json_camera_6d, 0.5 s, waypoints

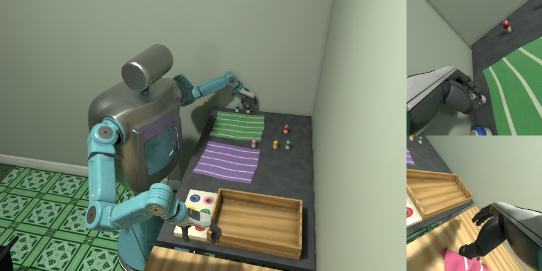R -10 317 1040, 4 81 58, 100 -6 3, 65, tips 15 7 125, 21 87 125, 4 87 125. L 267 -165 1999, 4 82 58, -99 9 -6, 15, tips 15 -33 124, 21 -62 125, 4 -64 125. Base. Camera 1072, -4 -81 -58
{"right": {"position": [-0.010, 0.317, 1.040], "rotation": [-0.060, -0.577, 0.815, 0.998, -0.065, 0.028], "gripper": 0.065, "thumb": [0.015, 0.007, 0.125], "index": [0.021, 0.087, 0.125], "middle": [0.004, 0.087, 0.125]}, "left": {"position": [0.267, -0.165, 1.999], "rotation": [0.105, 0.571, -0.814, -0.994, 0.094, -0.062], "gripper": 0.015, "thumb": [0.015, -0.033, 0.124], "index": [0.021, -0.062, 0.125], "middle": [0.004, -0.064, 0.125]}, "base": [0.000, 0.000, 0.000]}

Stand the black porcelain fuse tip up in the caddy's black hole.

{"right": {"position": [-0.010, 0.317, 1.040], "rotation": [-0.060, -0.577, 0.815, 0.997, -0.065, 0.028], "gripper": 0.065, "thumb": [0.015, 0.008, 0.125], "index": [0.021, 0.088, 0.125], "middle": [0.004, 0.088, 0.125]}, "left": {"position": [0.267, -0.178, 1.988], "rotation": [0.105, 0.573, -0.813, -0.994, 0.093, -0.063], "gripper": 0.001, "thumb": [0.016, -0.039, 0.122], "index": [0.021, -0.056, 0.123], "middle": [0.004, -0.062, 0.124]}, "base": [0.000, 0.000, 0.000]}
